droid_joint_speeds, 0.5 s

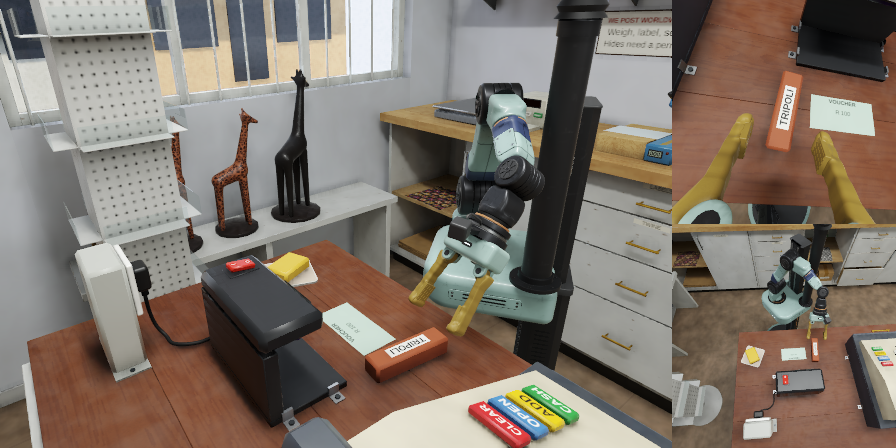R joints -104 15 104 -44 45 82, 84 373 73, 40 47 -79, 76 -65 0, 70. Torso joints 658. Camera 18 950 472, 33 -85 -41, -94 -35 -3

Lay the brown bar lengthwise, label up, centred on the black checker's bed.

[0.04, 0.14, 0.09, -0.18, -0.18, 0.22, 0.41, 0.000]
